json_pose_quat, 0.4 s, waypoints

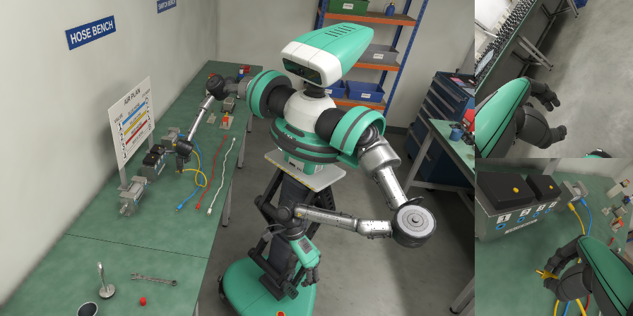R 261 -505 78, -1 0 -100, -41 -91 0, 7, tips 15 33 124, 24 54 126, 7 56 125, -10 42 56, -22 42 51. L 311 299 173, 0 0 -100, 5 -100 0, 32, tips 15 -23 124, 24 -71 125, 6 -71 125, -10 -40 66, -22 -39 59. Base. Camera 869 597 992, -55 -62 -56, -77 63 6
{"right": {"position": [0.261, -0.505, 0.078], "rotation": [0.001, -0.977, 0.212, 0.003], "gripper": 0.007, "thumb": [0.015, 0.033, 0.124], "index": [0.024, 0.054, 0.126], "middle": [0.007, 0.056, 0.125], "ring": [-0.010, 0.042, 0.056], "little": [-0.022, 0.042, 0.051]}, "left": {"position": [0.311, 0.299, 0.173], "rotation": [0.000, -1.000, -0.025, -0.001], "gripper": 0.032, "thumb": [0.015, -0.023, 0.124], "index": [0.024, -0.071, 0.125], "middle": [0.006, -0.071, 0.125], "ring": [-0.010, -0.040, 0.066], "little": [-0.022, -0.039, 0.059]}, "base": [0.000, 0.000, 0.000]}

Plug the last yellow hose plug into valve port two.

{"right": {"position": [0.272, -0.559, 0.067], "rotation": [0.000, -0.926, 0.378, -0.017], "gripper": 0.000, "thumb": [0.025, 0.088, 0.084], "index": [0.016, 0.023, 0.106], "middle": [0.004, 0.028, 0.106], "ring": [-0.010, 0.042, 0.057], "little": [-0.021, 0.041, 0.052]}, "left": {"little": [-0.021, -0.039, 0.059]}}
